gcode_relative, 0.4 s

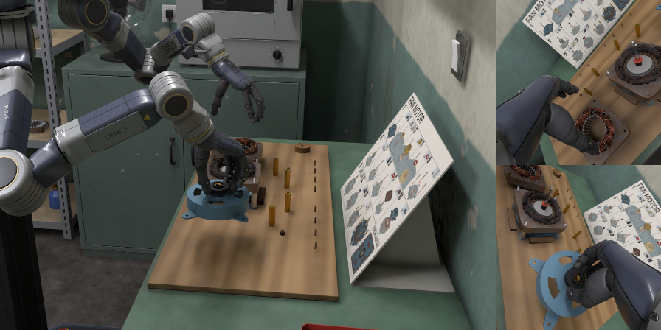R 491 -213 145, 0 0 -100, 68 73 0, 35, tips 15 22 124, 21 72 126, 4 72 125, -13 65 122, -28 67 109. L 477 170 167, 0 0 -100, -95 31 0, 96, tips 15 12 123, 21 -101 126, 4 -106 125, -13 -107 122, -28 -104 102. Base. Camera 658 -1272 643, -9 92 -39, 99 11 2

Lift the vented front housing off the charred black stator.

T1 G91 G1 X0.5 Y0.2 Z-61.4 A0.0 B0.0 C0.0 S20.2
T2 G91 G1 X0.0 Y0.0 Z0.0 A0.0 B0.0 C0.0 S95.8
